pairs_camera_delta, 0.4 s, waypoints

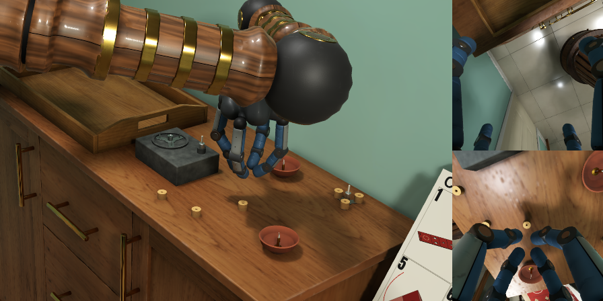R 41 28 1407, -7 89 45, 90 25 -35, 25, tips 0 -25 178, 20 0 177, 0 20 177, -20 0 177. L -601 -425 1601, -2 88 47, 85 26 -46, 195, tips 0 110 179, 110 0 179, 0 -110 179, -110 0 179. Camera 758, 7 -89 -45

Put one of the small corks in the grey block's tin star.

R: position x=-1 y=+13 z=+8 rotation rx=+0.0 ry=+0.1 rz=-0.1 grip=+3 thumb thumb_x=+0 thumb_y=+1 thumb_z=+0 index index_x=+4 index_y=+0 index_z=+1 middle middle_x=+0 middle_y=+4 middle_z=+1 ring ring_x=-4 ring_y=+0 ring_z=+1 | L: position x=+0 y=+0 z=+0
